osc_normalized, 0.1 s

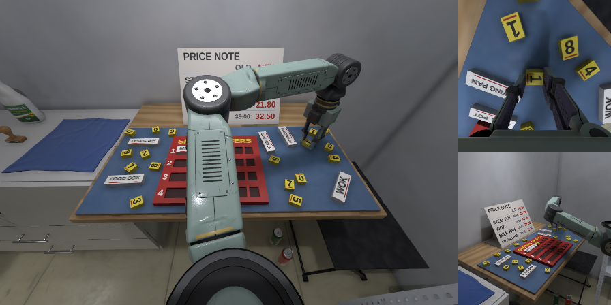R 722 -249 43, 0 -1 -100, -76 -65 0, 31. Base. Head 4 46. Camera 237 6 460, 69 5 -72, 8 -100 0

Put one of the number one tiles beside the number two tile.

[-0.009, 0.046, 0.072, -0.001, 0.000, 0.146, 1.00, 0.000, 0.000, 0.000, 0.000, 0.000]
